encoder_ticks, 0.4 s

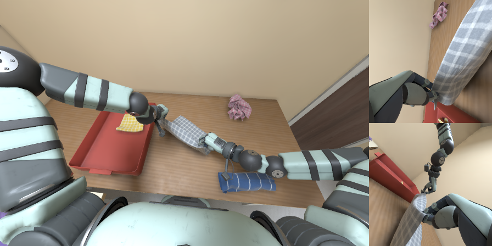R joints 105 56 32 144 -30 24 -116, 371 -47 139, 33 47 -82, 47 67 58, 0, tips 13 36 105, 23 41 105, 6 40 104, -8 36 47. L joints 131 28 42 126 45 28 -39, 492 160 139, 19 32 -93, -87 50 -1, 0, tips 15 -37 104, 24 -43 106, 4 -35 104, -8 -36 47. Torso joints 716. Base. Head 5 55. Camera 126 6 639, 57 5 -82, 9 -100 0
3237,2690,2409,3685,1703,2321,731,0,13,36,105,23,41,105,6,40,104,-8,36,47,3539,2362,2521,3482,2557,2363,1599,0,15,-37,104,24,-43,106,4,-35,104,-8,-36,47,716,0,0,2048,2105,2674

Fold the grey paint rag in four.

3236,2702,2402,3674,1702,2297,732,0,15,58,95,16,30,100,4,32,100,-8,36,47,3529,2346,2525,3459,2554,2348,1590,0,15,-57,95,17,-31,101,4,-29,100,-8,-36,47,716,0,0,2048,2105,2674
